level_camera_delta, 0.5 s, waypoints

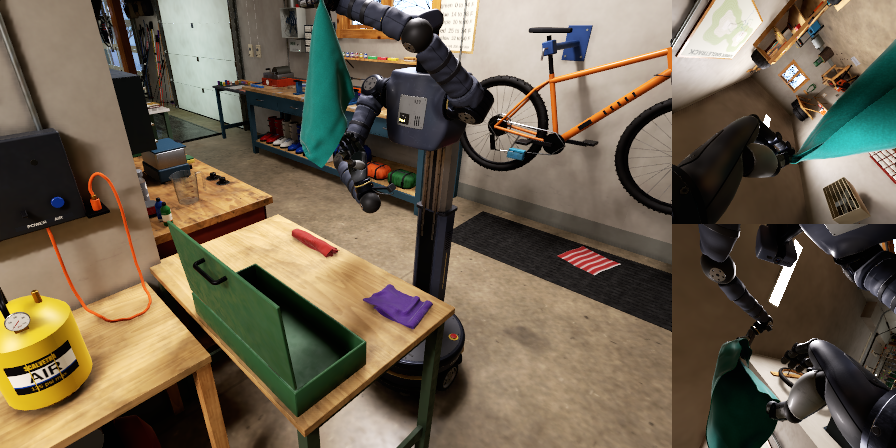R 21 386 1295, -60 -73 -33, 21 -54 82, 62, tips 15 10 125, 21 87 125, 4 87 125, -12 87 121, -28 89 109. L -48 -39 1259, 32 -7 -95, 95 0 32, 0, tips 15 -48 123, 24 -55 127, 3 -45 124, -12 -47 122, -28 -49 109. Base. Camera 926, -1 46 89, 100 2 0

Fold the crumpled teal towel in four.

R503493497501501503503t500497500i500499500m500501500r500500500l500500500 L504494500500500500500t504474485i495524489m502506497r500499500l500500500 B500500500
